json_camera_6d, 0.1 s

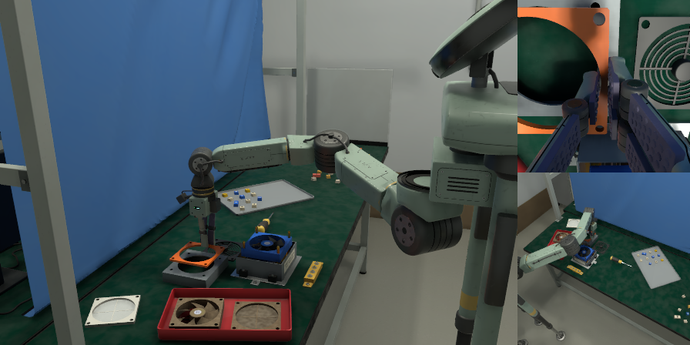R -156 201 1420, 2 95 31, 36 -30 88, 7. Base. Camera 712, -2 -95 -31
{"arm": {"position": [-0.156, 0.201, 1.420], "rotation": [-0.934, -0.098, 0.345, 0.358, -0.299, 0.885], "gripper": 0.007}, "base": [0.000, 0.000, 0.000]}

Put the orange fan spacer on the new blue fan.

{"arm": {"position": [-0.128, 0.151, 1.408], "rotation": [-0.933, -0.098, 0.345, 0.358, -0.299, 0.885], "gripper": 0.005}, "base": [0.000, 0.000, 0.000]}
